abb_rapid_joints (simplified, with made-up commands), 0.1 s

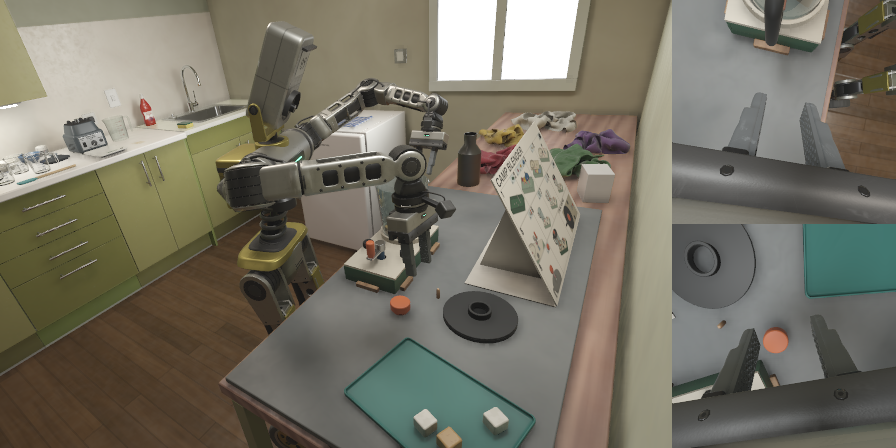R joints 123 48 -120 81 -76 86 48, 521 -343 1133, 11 -10 -99, -37 -93 5, 49. L joints 122 47 -123 88 -38 75 101, 459 189 1127, -14 -49 -86, -96 28 0, 33. Torso joints 475. Base. Camera 620 -995 1589, -34 82 -47, 94 32 -12
T_ROB_R: MoveAbsJ [123.2,48.4,-120.5,80.5,-76.0,86.3,48.0], v10, fine, tool0;
T_ROB_R: g_MoveTo 48.7;
T_ROB_L: MoveAbsJ [122.5,47.5,-123.3,87.9,-38.2,75.4,100.9], v10, fine, tool0;
T_ROB_L: g_MoveTo 32.9;
Set_torso [474.7];
Set_base [0.0,0.0,0.0];

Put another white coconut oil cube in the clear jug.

T_ROB_R: MoveAbsJ [120.4,52.9,-121.6,75.8,-79.6,82.9,44.9], v400, fine, tool0;
